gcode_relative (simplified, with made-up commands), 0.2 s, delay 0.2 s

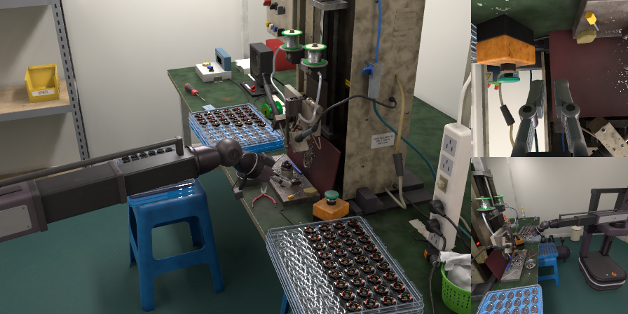R 201 -946 109, -2 -80 -60, 100 -2 0, 9. Camera -968 -486 837, 86 -24 -46, -28 -96 -4

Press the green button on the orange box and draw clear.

G91 G1 X-22.5 Y-16.9 Z4.8 A-1.3 B0.0 C0.1 S0.0
